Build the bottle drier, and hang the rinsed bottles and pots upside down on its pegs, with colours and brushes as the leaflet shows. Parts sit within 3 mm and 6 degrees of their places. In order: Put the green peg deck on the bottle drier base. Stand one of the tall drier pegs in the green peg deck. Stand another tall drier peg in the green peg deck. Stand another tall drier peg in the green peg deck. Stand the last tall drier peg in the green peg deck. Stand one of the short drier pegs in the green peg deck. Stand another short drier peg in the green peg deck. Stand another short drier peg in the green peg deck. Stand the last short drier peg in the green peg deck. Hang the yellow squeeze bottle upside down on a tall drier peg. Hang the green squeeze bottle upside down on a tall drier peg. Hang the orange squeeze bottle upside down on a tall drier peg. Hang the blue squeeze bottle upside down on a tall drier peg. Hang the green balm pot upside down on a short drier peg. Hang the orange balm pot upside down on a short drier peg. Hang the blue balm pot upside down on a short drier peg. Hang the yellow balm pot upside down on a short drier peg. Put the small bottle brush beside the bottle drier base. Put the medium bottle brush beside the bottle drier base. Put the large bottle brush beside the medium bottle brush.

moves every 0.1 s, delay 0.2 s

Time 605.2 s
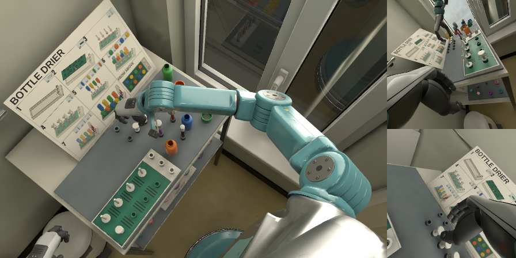C569 R456735348500600500404500527033t515523625i521571626m504571626e551692337 L413735255500600500489500401030t515476625i521431626m504431625e427659169

R500508500501500500500
R500503499
hold
hold
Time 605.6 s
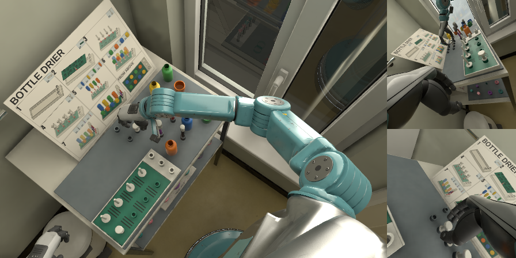C569 R456743348500600500404500528033t515523625i521571626m504571626e551694335 L413735255500600500489500401030t515476625i521431626m504431625e427659169

R500500500
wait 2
Rt500507500i500494500m500494500
hold
Rt500507500i500493500m500494500
Rt500505500i500493500m500494500
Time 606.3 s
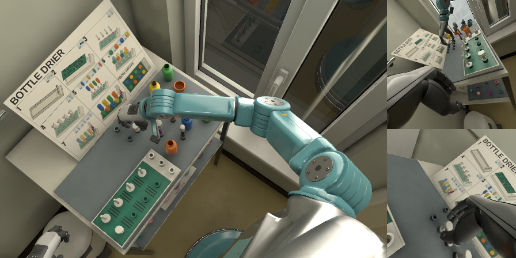C569 R456743348500600500404500528031t515524625i521570626m504570626e551695335 L413735255500600500489500401030t515476625i521431626m504431625e427659169

Rt500505500i500494500m500494500
Rt500500499i500498500m500494500
Rt500503499i500496499m500499499
Rt501507498i500495498m500499499
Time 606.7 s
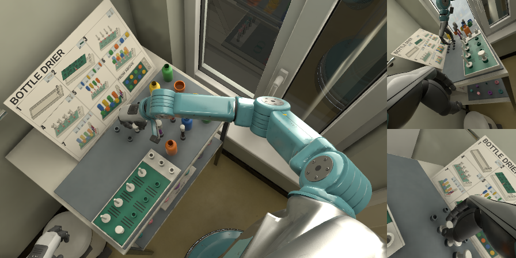C569 R456743348500600500404500528017t515530625i521562626m504562626e551695335 L413735255500600500489500401030t515476625i521431626m504431625e427659169

R500496500
R500489500t501506499i500496499
R500479498
R500470495500499500500
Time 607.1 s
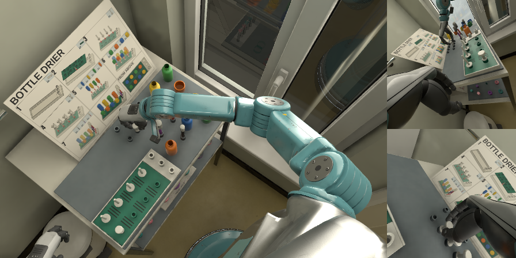C569 R456743348500600500404500528016t515530625i521561626m504561626e551694335 L413735255500600500489500401030t515476625i521431626m504431625e427659169

R501468483500498500500
R501475466500497500500
R502483453500497500500
R502485449500497499500
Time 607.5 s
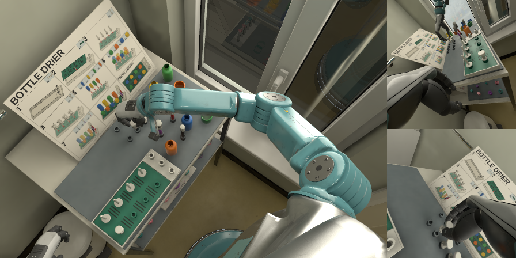C569 R456731343500600500403499526016t515530625i522561626m504561626e551692337 L413735255500600500489500401030t515476625i521431626m504431625e427659169

R501485449500497499500
R501485449
R501485449499498500500e485505490
R502484449499497500500
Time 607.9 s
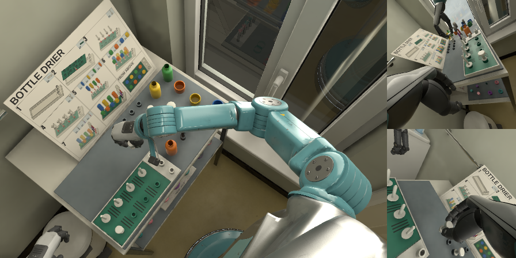C569 R457724321500600501402500522016t515530625i522561626m504561626e548696333 L413735255500600500489500401030t515476625i521431626m504431625e427659169

R502484450500497500500
R502485449500497500500
R501486450500497500500
R501489453500497499500
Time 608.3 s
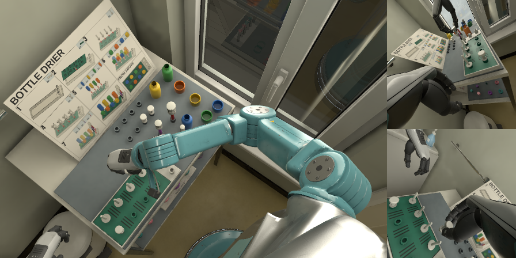C569 R457718303500600500402500519016t515530625i522561626m504561626e542697329 L413735255500600500489500401030t515476625i521431626m504431625e427659169

R501499461500497499500
R501514471500497500500
R501531483499497500500
R501543492499497500500
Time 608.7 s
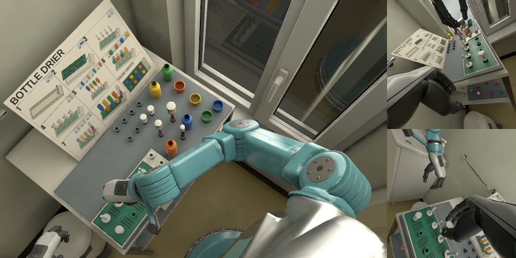C569 R458715282500600501401500514016t515530625i522561626m504561626e533701319 L413735255500600500489500401030t515476625i521431626m504431625e427659169

R500542498500498500500
R500531500
R500518501500499500500
hold
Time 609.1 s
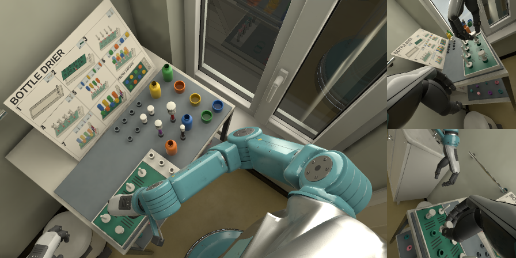C569 R458730279500600501401500511016t515530625i522561626m504561626e538704317 L414735255500600500489500401030t515476625i521431626m504431625e427659169

hold
hold
hold
hold
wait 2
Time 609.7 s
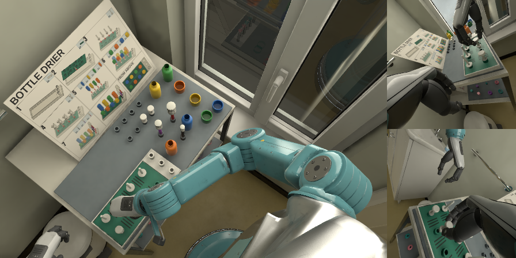C569 R458734279500600501401500510016t515530625i522561626m504561626e540705317 L413735255500600500489500401030t515476625i521431626m504431625e427659169

R500502499
R500504498
R500505498
R499505500
R500505500
R500505500
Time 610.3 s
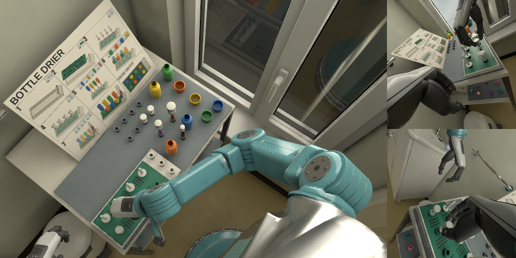C569 R458736278500600501401500510016t515530625i522561626m504561626e540706316 L413735255500600500489500401030t515476625i521431626m504431625e427659169

R500504500
hold
R500500500
hold
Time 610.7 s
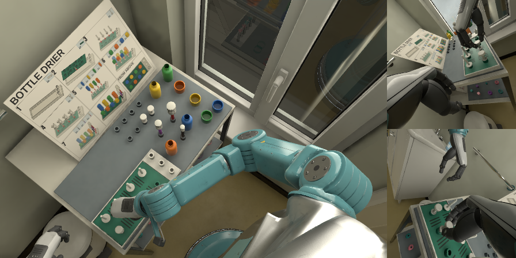C569 R458737278500600500401500510016t515530625i522561626m504561626e541706316 L413735255500600500489500401030t515476625i521431626m504431625e427659169

hold
R500502500499500501500e501499503
R500504501
R501505501499500501500
R501504501499500501500
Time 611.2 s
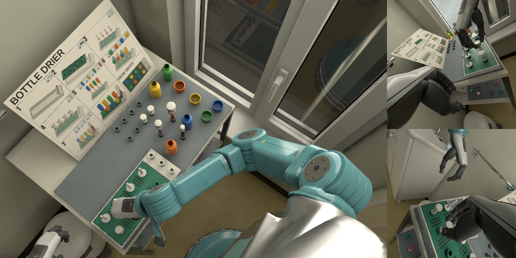C569 R458738279500600500401500510016t515530625i522561626m504561626e541706317 L413735255500600500489500401030t515476625i521431626m504431625e427659169

R500503501
hold
R500500500
hold
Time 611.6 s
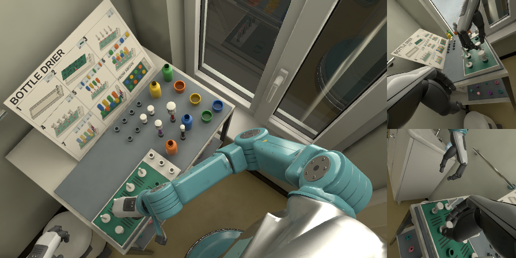C569 R458740279499600499401499510016t515530625i522561626m504561626e543706317 L413735255500600500489500401030t515476625i521431626m504431625e427659169

hold
R500500500500501500500t500503499i500498499
R500500500500502500500t500501500i500499500m500499500
Rt500499500i500501500m500501500
Rt500498500i500502500m500502500
Rt500498500i500503500m500503500
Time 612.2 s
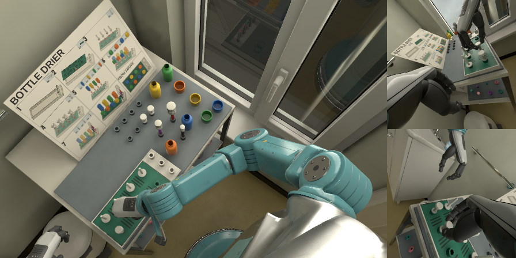C569 R458739279499600499401499512019t515528625i522562626m504562626e543706317 L413735255500600500489500401030t515476625i521431626m504431625e427659169

R500499500t500497500i500503500m500504500
R500491500500499500500t500493500i500509500m500508500
R500480501t500495500
R500470505500500500500i500505500
R500466513500502500500
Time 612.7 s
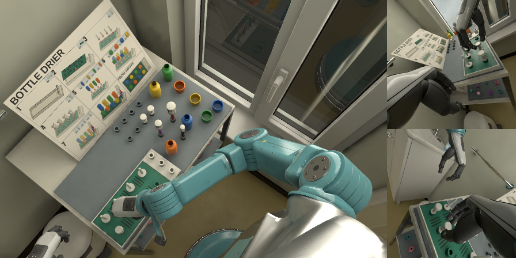C569 R458736279498600499401499511032t515523625i522570626m504569626e542706317 L413735255500600500489500401030t515476625i521431626m504431625e427659169

R501476529500503500500
R502491545500503499500
R502499553500503499500i499500499
R502501555500503500500e520485527
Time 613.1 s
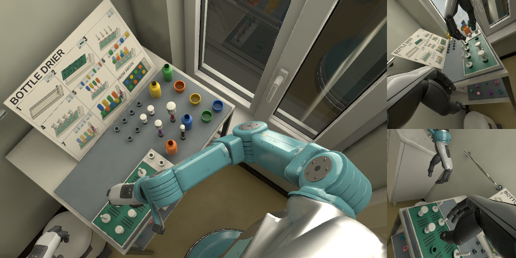C569 R458726287498600499401499514034t515522625i522571626m504571626e540703321 L413735255500600500489500401030t515476625i521431626m504431625e427659169

R502501554501503500500
R502501555501503500500
R502501554500503500500
R502501554500503500500
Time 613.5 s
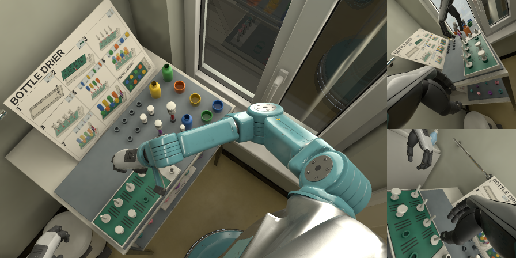C569 R459726310499600500402499518034t515522625i521571625m504571626e548697332 L413735255500600500489500401030t515476625i521431626m504431625e427659169

R502501554500503500500
R503501555501503500500
R503501555501503500500
R502503552500503499500
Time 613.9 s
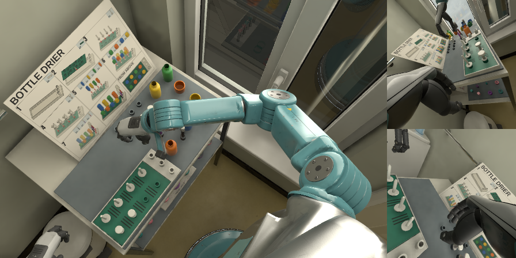C569 R460727333499600499403499522034t515522625i521571625m504571626e555692338 L413735255500600500489500401030t515476625i521431626m504431625e427659169

R501513542500503499500
R501523530501503500500
R501532515
R501533505
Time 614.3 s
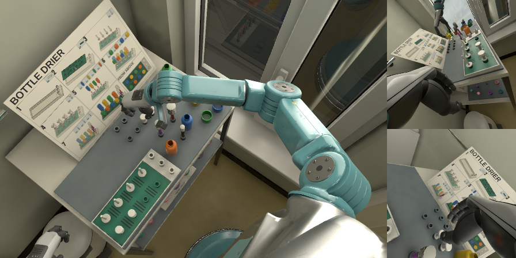C569 R461732354500600500404500527034t515522625i521571625m504571626e556688342 L413735255500600500489500401030t515476625i521431626m504431625e427659169

R500526500
R500517499
R500508500500501500500
hold
